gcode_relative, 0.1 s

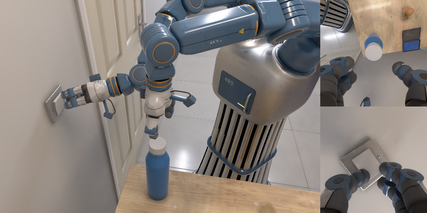R 803 -108 332, 90 -38 -21, 43 67 61, 13, tips 0 -18 115, 15 18 117, -15 17 117. L 650 125 345, 0 0 -100, 79 61 0, 61, tips 0 43 115, 15 -41 117, -15 -41 117. Camera 923 526 811, -43 -62 -65, -82 57 0

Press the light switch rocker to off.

T1 G91 G1 X0.0 Y0.0 Z0.0 A0.0 B0.0 C0.0 S15.8
T2 G91 G1 X0.0 Y0.0 Z0.0 A0.0 B0.0 C0.0 S61.4
